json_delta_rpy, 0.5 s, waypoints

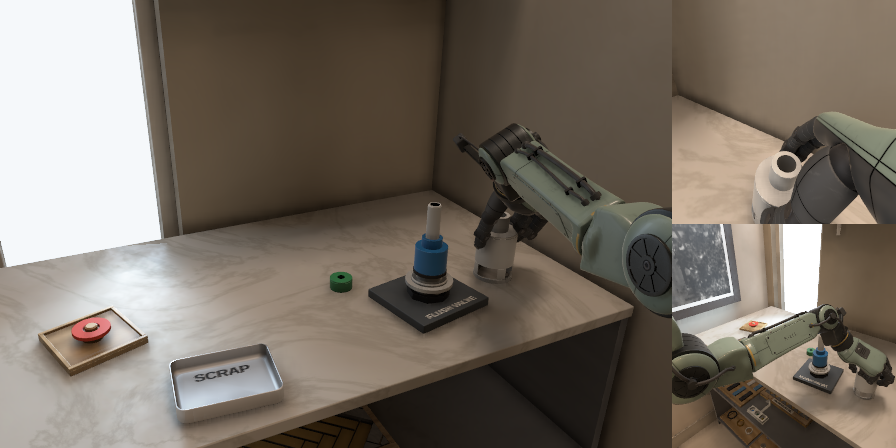R 671 -170 83, 40 6 -91, 15 -99 0, 62, tips 19 16 149, 31 97 150, 8 97 150, -14 52 67. Base. Camera -132 484 550, 84 -35 -41, -38 -92 1

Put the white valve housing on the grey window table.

{"arm": {"position": {"x": -0.3, "y": 0.4, "z": -0.9}, "rotation": {"roll": 0.0, "pitch": 0.1, "yaw": 0.0}, "grip": 0.60, "thumb": {"thumb_x": 0.4, "thumb_y": -4.8, "thumb_z": 0.0}, "index": {"index_x": 0.4, "index_y": 4.5, "index_z": -0.1}, "middle": {"middle_x": 0.0, "middle_y": 4.8, "middle_z": 0.0}, "ring": {"ring_x": 0.0, "ring_y": -0.9, "ring_z": 0.3}}, "base": {"forward": 0.1, "left": 0.0, "turn_left": 0.0}}
